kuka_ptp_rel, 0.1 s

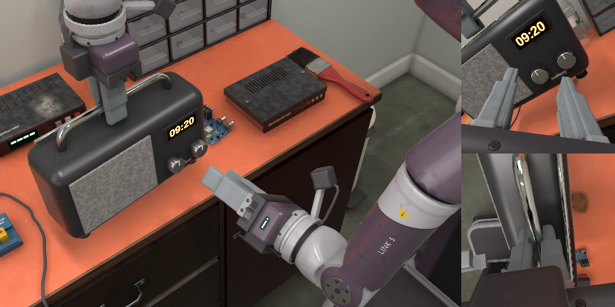R joints 18 54 8 71 0 46 -24, 557 -346 261, 4 -1 -100, 11 -99 1, 12. L joints -26 93 16 53 -57 -80 150, 467 -218 165, 14 -99 0, -70 -10 -71, 43. Torso joints 860. Camera 761 166 741, -43 -53 -73, -78 62 0

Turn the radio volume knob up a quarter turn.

R: PTP_REL {A1 0.02, A2 -0.40, A3 0.00, A4 0.27, A5 -0.10, A6 -0.05, A7 -0.33}
R: GRIP(0.0)
